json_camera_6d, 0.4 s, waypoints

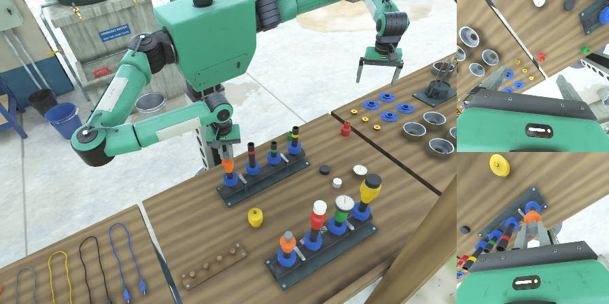R -7 11 1039, 11 69 72, -99 9 6, 21. L 544 -265 1092, 11 69 72, -95 -15 29, 108. Base. Camera 983, -11 -68 -72
{"right": {"position": [-0.007, 0.011, 1.039], "rotation": [0.025, 0.719, -0.694, -0.994, 0.092, 0.058], "gripper": 0.021}, "left": {"position": [0.544, -0.265, 1.092], "rotation": [-0.308, 0.711, -0.632, -0.945, -0.155, 0.287], "gripper": 0.108}, "base": [0.000, 0.000, 0.000]}

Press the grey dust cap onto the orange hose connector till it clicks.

{"right": {"position": [-0.006, 0.019, 1.050], "rotation": [0.026, 0.719, -0.695, -0.994, 0.093, 0.059], "gripper": 0.011}, "left": {"position": [0.544, -0.266, 1.093], "rotation": [-0.308, 0.711, -0.632, -0.945, -0.154, 0.288], "gripper": 0.108}, "base": [0.000, 0.000, 0.000]}
